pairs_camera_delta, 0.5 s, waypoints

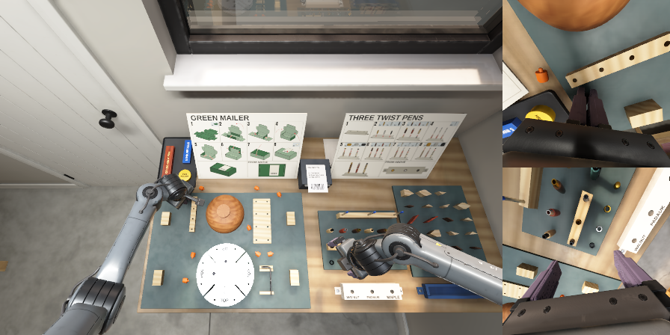R 299 296 769, 0 36 93, 51 80 -31, 94. L -267 129 949, -7 32 95, -56 77 -30, 9. Base. Head 0 69. Camera 1813, 0 -36 -93

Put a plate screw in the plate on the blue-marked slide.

R: position x=+0 y=+0 z=+0 | L: position x=+10 y=+4 z=-30 rotation rx=+2.7 ry=+2.3 rz=-0.9 grip=-9 | base forward=+0 left=+0 turn_left=+0.0
